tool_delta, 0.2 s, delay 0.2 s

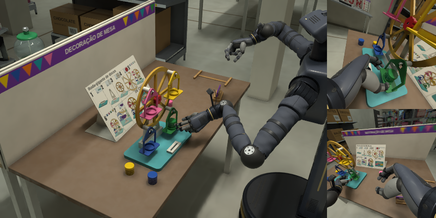R 351 735 1616, -39 73 -56, -87 -10 48, 20, tips 15 29 124, 24 64 126, 6 64 125, -10 40 66, -21 39 59. L 87 947 1350, -72 52 46, 53 -2 85, 50, tips 15 -14 125, 23 -79 125, 6 -79 125, -10 -40 66, -22 -39 60. Base. Camera 1049, 0 54 84, 100 0 0

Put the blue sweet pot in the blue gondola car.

R500500500500500500501t500500500i500501500m500500500r500500500l500500500 L505449467486487499499t500500500i500500500m500501500r500500499l500500500 B500500500
